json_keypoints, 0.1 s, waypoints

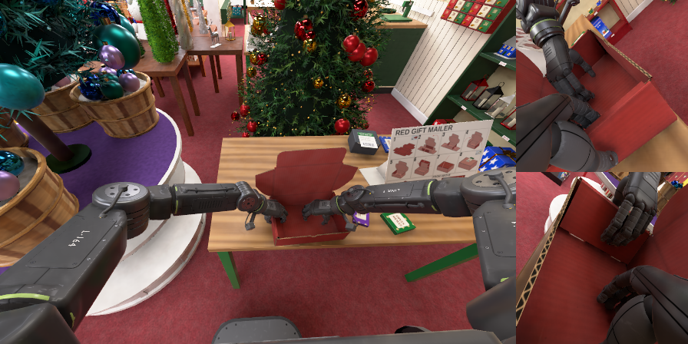R 465 -235 14, 0 1 -100, 37 93 1, 52, tips 12 5 104, 18 70 105, 4 70 105, -11 73 102, -23 74 92. L 457 -74 38, 3 0 -100, -11 99 0, 31, tips 13 -30 105, 18 -73 105, 4 -74 105, -10 -73 102, -23 -68 92. Base. Head -3 49. Camera 128 -3 689, 66 -3 -75, -5 -100 0
{"right": {"points": [464.2, -235.8, 134.4, 451.2, -268.3, 14.1, 477.9, -201.4, 14.7], "thumb": [12.5, 5.4, 104.1], "index": [17.8, 69.7, 105.1], "middle": [3.7, 70.3, 104.7], "ring": [-10.5, 72.7, 102.0], "little": [-22.9, 73.9, 91.9]}, "left": {"points": [452.7, -74.2, 157.5, 454.0, -48.8, 37.5, 459.6, -99.3, 37.6], "thumb": [12.6, -30.4, 105.1], "index": [18.0, -73.2, 105.1], "middle": [3.8, -74.3, 105.2], "ring": [-10.1, -72.9, 102.2], "little": [-23.1, -67.7, 91.9]}, "base": [0.0, 0.0, 0.000], "head": [-0.048, 0.850]}

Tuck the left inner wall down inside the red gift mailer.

{"right": {"points": [461.6, -238.5, 122.3, 449.6, -269.1, 1.6, 475.3, -202.6, 3.2], "thumb": [12.3, 8.4, 105.0], "index": [17.7, 70.7, 105.9], "middle": [3.5, 69.6, 104.5], "ring": [-10.6, 72.4, 101.7], "little": [-22.8, 73.2, 92.0]}, "left": {"points": [453.3, -74.3, 157.2, 455.6, -52.1, 37.2, 460.7, -95.6, 37.3], "thumb": [13.5, -38.0, 101.0], "index": [17.4, -67.1, 105.2], "middle": [3.5, -70.7, 105.2], "ring": [-10.1, -72.0, 102.2], "little": [-23.1, -68.7, 91.9]}, "base": [-0.2, 0.2, 0.000]}
